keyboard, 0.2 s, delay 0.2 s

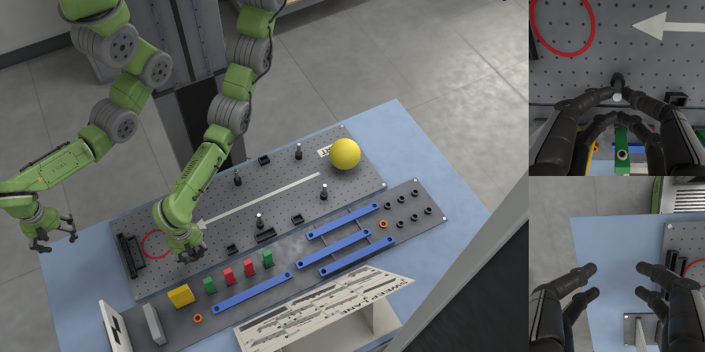R -630 1185 536, 0 100 0, 91 0 42, 49, tips 18 -32 147, 18 32 147, -18 32 147, -18 -32 147. L -272 1258 516, 0 100 0, 90 0 43, 5, tips 18 11 145, 18 -10 146, -18 -3 146, -18 6 146. Base. Camera 1325, -4 85 52, 100 5 0

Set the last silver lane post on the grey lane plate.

L> z5 thumb 0 2 0 index 0 -2 0 middle 0 -2 0 ring 0 2 0
